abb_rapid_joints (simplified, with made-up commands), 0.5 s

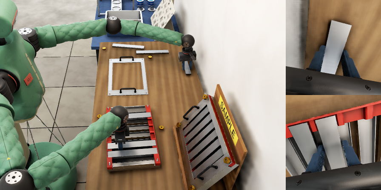R joints 94 65 -98 121 89 -85 49, 655 -332 37, 0 0 -100, -11 99 0, 40. L joints 89 31 -93 50 -91 81 -67, 1069 359 18, 10 1 -100, -99 -6 -10, 36. Torso joints 580. Base. Camera 746 -1233 1154, 1 75 -66, 100 0 2
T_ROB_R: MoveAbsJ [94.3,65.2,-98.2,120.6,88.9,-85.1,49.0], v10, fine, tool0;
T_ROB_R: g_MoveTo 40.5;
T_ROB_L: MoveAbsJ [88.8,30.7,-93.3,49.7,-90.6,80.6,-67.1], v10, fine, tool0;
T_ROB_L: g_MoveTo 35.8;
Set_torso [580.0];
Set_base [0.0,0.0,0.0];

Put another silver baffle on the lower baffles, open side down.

T_ROB_R: MoveAbsJ [99.3,68.8,-96.9,119.3,93.4,-89.5,44.6], v150, fine, tool0;
T_ROB_R: g_MoveTo 35.5;
T_ROB_L: MoveAbsJ [91.9,33.5,-93.0,62.2,-89.7,85.4,-66.7], v200, fine, tool0;
T_ROB_L: g_MoveTo 27.5;
Set_base [0.1,0.0,0.0];
